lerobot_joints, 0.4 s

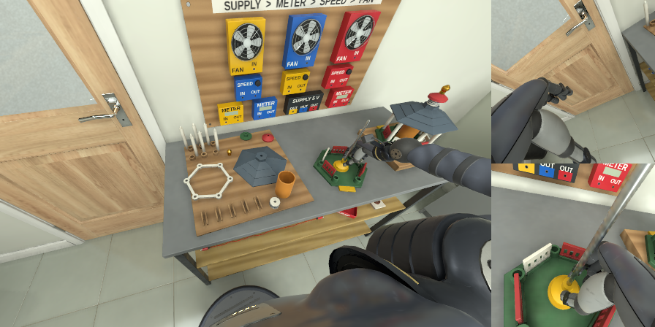R joints 106 107 -130 96 76 -24 39, 402 -602 51, 21 27 -94, 81 -59 1, 10, tips 15 29 125, 16 62 126, 7 44 68, -10 41 61, -21 40 55. L joints 93 88 -67 131 81 -82 44, 421 340 312, 0 0 -100, -100 0 0, 96, tips 15 12 123, 21 -106 124, 4 -106 125, -13 -107 122, -28 -104 102. Torso joints 712. Base. Camera 121 -32 600, 59 -27 -76, -41 -91 0
{"right_j1.pos": 105.8, "right_j2.pos": 107.4, "right_j3.pos": -129.9, "right_j4.pos": 95.9, "right_j5.pos": 75.8, "right_j6.pos": -24.5, "right_j7.pos": 39.4, "right_grip.pos": 10, "right_thumb_x.pos": 15.3, "right_thumb_y.pos": 28.6, "right_thumb_z.pos": 124.8, "right_index_x.pos": 15.7, "right_index_y.pos": 62.3, "right_index_z.pos": 125.8, "right_middle_x.pos": 6.7, "right_middle_y.pos": 44.0, "right_middle_z.pos": 68.0, "right_ring_x.pos": -9.9, "right_ring_y.pos": 41.2, "right_ring_z.pos": 60.9, "right_little_x.pos": -21.4, "right_little_y.pos": 40.2, "right_little_z.pos": 55.0, "left_j1.pos": 92.6, "left_j2.pos": 87.5, "left_j3.pos": -67.1, "left_j4.pos": 131.3, "left_j5.pos": 81.3, "left_j6.pos": -82.3, "left_j7.pos": 44.1, "left_grip.pos": 100, "left_thumb_x.pos": 15.1, "left_thumb_y.pos": 12.0, "left_thumb_z.pos": 123.1, "left_index_x.pos": 21.1, "left_index_y.pos": -105.7, "left_index_z.pos": 124.2, "left_middle_x.pos": 4.0, "left_middle_y.pos": -106.3, "left_middle_z.pos": 125.3, "left_ring_x.pos": -12.5, "left_ring_y.pos": -106.8, "left_ring_z.pos": 121.6, "left_little_x.pos": -28.1, "left_little_y.pos": -104.4, "left_little_z.pos": 102.2, "t1.pos": 712.2, "forward.pos": 0.0, "left.pos": 0.0, "turn_left.pos": 0.0}

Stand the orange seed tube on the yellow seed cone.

{"right_j1.pos": 104.7, "right_j2.pos": 111.3, "right_j3.pos": -120.9, "right_j4.pos": 96.9, "right_j5.pos": 83.0, "right_j6.pos": -31.9, "right_j7.pos": 29.8, "right_grip.pos": 20, "right_thumb_x.pos": 15.5, "right_thumb_y.pos": 22.6, "right_thumb_z.pos": 124.8, "right_index_x.pos": 14.8, "right_index_y.pos": 70.7, "right_index_z.pos": 125.7, "right_middle_x.pos": 6.7, "right_middle_y.pos": 43.0, "right_middle_z.pos": 71.7, "right_ring_x.pos": -9.9, "right_ring_y.pos": 40.6, "right_ring_z.pos": 63.5, "right_little_x.pos": -21.4, "right_little_y.pos": 40.2, "right_little_z.pos": 56.5, "left_j1.pos": 92.6, "left_j2.pos": 87.5, "left_j3.pos": -67.0, "left_j4.pos": 131.3, "left_j5.pos": 81.3, "left_j6.pos": -82.4, "left_j7.pos": 44.1, "left_grip.pos": 100, "left_thumb_x.pos": 15.1, "left_thumb_y.pos": 12.0, "left_thumb_z.pos": 123.1, "left_index_x.pos": 21.1, "left_index_y.pos": -105.7, "left_index_z.pos": 124.2, "left_middle_x.pos": 4.0, "left_middle_y.pos": -106.3, "left_middle_z.pos": 125.3, "left_ring_x.pos": -12.5, "left_ring_y.pos": -106.8, "left_ring_z.pos": 121.6, "left_little_x.pos": -28.1, "left_little_y.pos": -104.4, "left_little_z.pos": 102.2, "t1.pos": 712.2, "forward.pos": -0.1, "left.pos": 0.0, "turn_left.pos": 0.0}
